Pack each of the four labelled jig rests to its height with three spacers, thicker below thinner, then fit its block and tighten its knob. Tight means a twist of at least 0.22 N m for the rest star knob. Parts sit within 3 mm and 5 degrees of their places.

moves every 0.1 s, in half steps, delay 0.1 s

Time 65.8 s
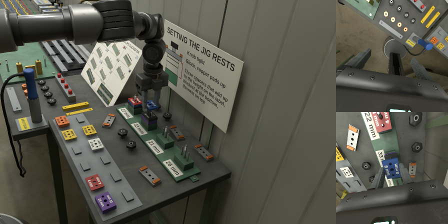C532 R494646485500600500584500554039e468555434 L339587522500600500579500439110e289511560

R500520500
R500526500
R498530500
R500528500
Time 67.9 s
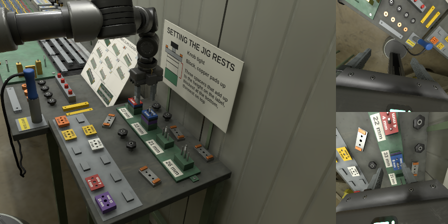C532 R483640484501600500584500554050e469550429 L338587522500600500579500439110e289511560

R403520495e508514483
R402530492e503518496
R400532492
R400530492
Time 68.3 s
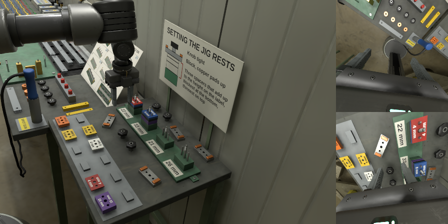C532 R462645483501600500584500554050e470553427 L339587522500600500579500439110e289511560

R399526494
R399530494
R401530494
R402530492
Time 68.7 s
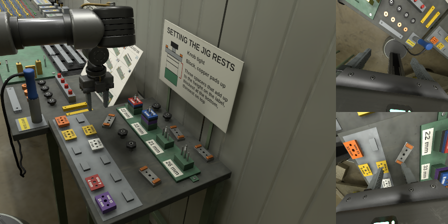C532 R440652481501600500585499553050e468558434 L339587522500600500579500439110e289511560

R402530492
R402528492e475524562
R405526493e468520565
R425522495e468510559
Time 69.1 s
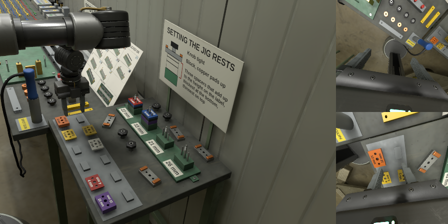C532 R417659480500600500584500554050e462564447 L338587522500600500579500439110e289511560

R452514496e475494544
R476506499e489490522
hold
hold
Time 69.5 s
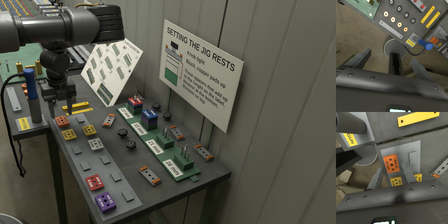C532 R412660479500600500584500554050e459563453 L339587522500600500579500439110e289511560

hold
R500520500
R500540502
R500538502
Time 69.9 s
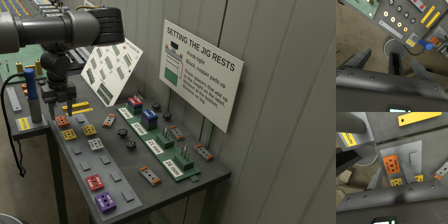C532 R412665479500600500584500554050e459567453 L338587522500600500579500439110e289511560

R500524500
R500510498
hold
R500500500
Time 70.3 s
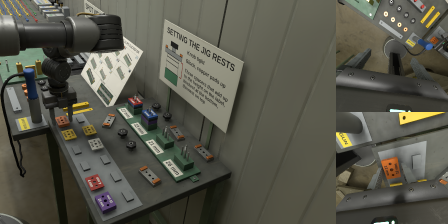C532 R412668479500600500584500554050e458570453 L339587522500600500579500439110e289511560

R500500502500500500478
hold
hold
hold
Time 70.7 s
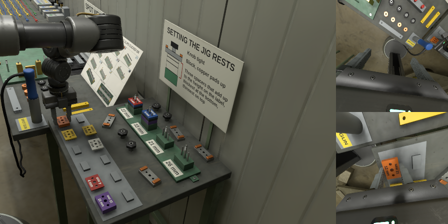C532 R412668480500600500584500554039e458570453 L339587522500600500579500439110e289511560

hold
hold
R507482497
R521462496
R551454488
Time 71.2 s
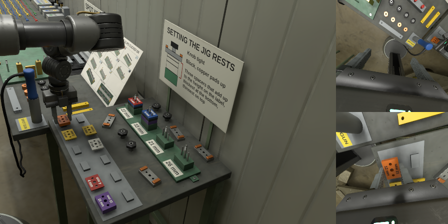C532 R414664479500600500584500554039e460566451 L339587522500600500579500439110e289511560

R581456482
R598466479e540464414
R604476478e534470415
R604478478e527478420
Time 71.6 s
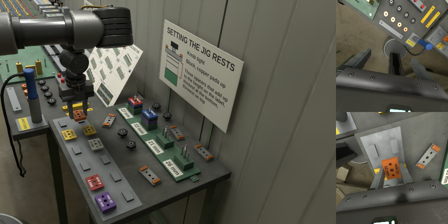C532 R434656475500600500584500554039e468559433 L339587522500600500579500439110e289511560

R604478480e521480425
R604480480e516484434
R604480478e509484445
R604480478e508484451
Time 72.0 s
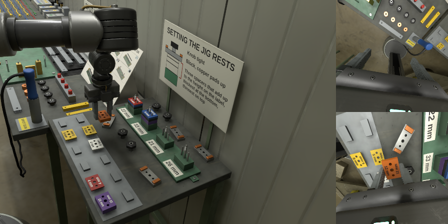C532 R457652471500600500584501554039e472555419 L339587522500600500579500439110e289511560

R606480479e507486456
R606480479e502488470
R604480478e500488478
R602478478
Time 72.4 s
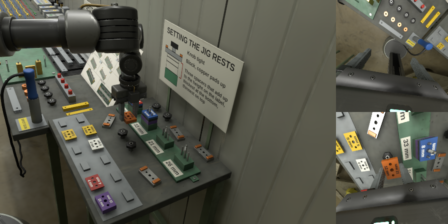C532 R481647466499600500584501554039e473552411 L339587522500600500579500439110e289511560

R604478480
R606486481
R600492482
R574506487
